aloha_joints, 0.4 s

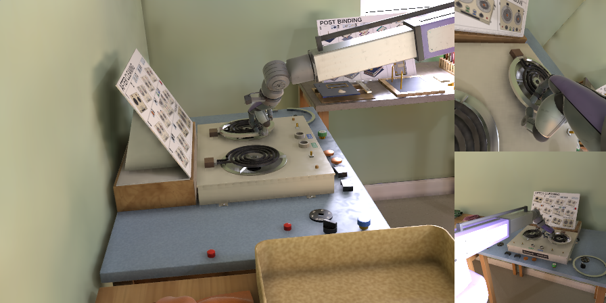R joints -6 80 248 -33 -69 75, 821 -10 73, -5 5 -100, 48 -87 -6, 0, tips 18 37 104, 19 58 104, 7 33 70, -8 29 65, -17 31 57. Torso joints 692. Base. Camera 743 1480 662, 11 -91 -39, -99 -9 -8
[-0.098, 1.391, 0.248, -0.578, -1.212, 1.316, 0.00, 0.018, 0.037, 0.104, 0.019, 0.058, 0.104, 0.007, 0.033, 0.070, -0.008, 0.029, 0.065, -0.017, 0.031, 0.057, 0.692, 0.000, 0.000, 0.000]

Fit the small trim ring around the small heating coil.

[-0.099, 1.386, 0.249, -0.581, -1.208, 1.321, 0.00, 0.019, 0.042, 0.101, 0.020, 0.052, 0.101, 0.007, 0.033, 0.070, -0.008, 0.029, 0.063, -0.016, 0.031, 0.057, 0.692, 0.000, 0.000, 0.000]
